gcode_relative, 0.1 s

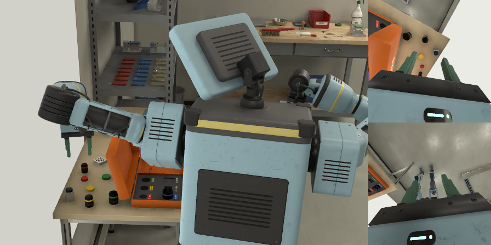R 355 -142 297, 0 0 -100, 1 -100 0, 58. L 143 601 234, 0 -1 -100, -40 92 -1, 62. Base. Camera -1269 -52 1052, 89 17 -41, 20 -98 3

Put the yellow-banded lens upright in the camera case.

T2 G91 G1 X-1.5 Y2.7 Z-13.2 A0.3 B0.0 C0.3 S54.8
